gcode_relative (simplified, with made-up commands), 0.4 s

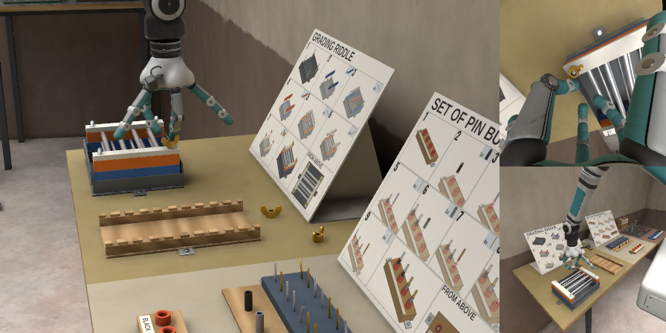R 574 -20 103, -1 -1 -100, -5 100 -1, 35, tips 0 -24 146, 113 -37 129, 15 21 146, -15 21 146, -113 -37 129. Base. Camera 145 -1547 578, 34 88 -33, 93 -37 -1

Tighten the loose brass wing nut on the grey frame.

G91 G1 X-21.1 Y-28.2 Z-0.3 A0.0 B-0.1 C11.8 S35.6
